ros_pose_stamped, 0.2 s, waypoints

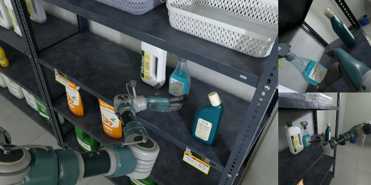R 743 -136 85, 99 5 -12, 5 -100 -1, 96, tips 15 -18 120, 21 112 121, 4 112 123, -12 113 119, -28 110 98. Camera 14 -546 806, 58 47 -66, 63 -78 0
pose: {position: {x: 0.7430, y: -0.1365, z: 0.0846}, orientation: {x: -0.747, y: -0.018, z: -0.664, w: 0.019}}
gripper: {position: 0.0960}
thumb: {thumb_x: 0.0151, thumb_y: -0.0177, thumb_z: 0.1197}
index: {index_x: 0.0210, index_y: 0.1116, index_z: 0.1209}
middle: {middle_x: 0.0039, middle_y: 0.1123, middle_z: 0.1226}
ring: {ring_x: -0.0124, ring_y: 0.1126, ring_z: 0.1188}
little: {little_x: -0.0284, little_y: 0.1102, little_z: 0.0983}

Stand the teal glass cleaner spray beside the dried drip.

pose: {position: {x: 0.7460, y: -0.1362, z: 0.0847}, orientation: {x: -0.747, y: -0.018, z: -0.664, w: 0.019}}
thumb: {thumb_x: 0.0152, thumb_y: -0.0178, thumb_z: 0.1197}
index: {index_x: 0.0210, index_y: 0.1114, index_z: 0.1214}
middle: {middle_x: 0.0039, middle_y: 0.1124, middle_z: 0.1226}
ring: {ring_x: -0.0124, ring_y: 0.1131, ring_z: 0.1183}
little: {little_x: -0.0285, little_y: 0.1103, little_z: 0.0983}
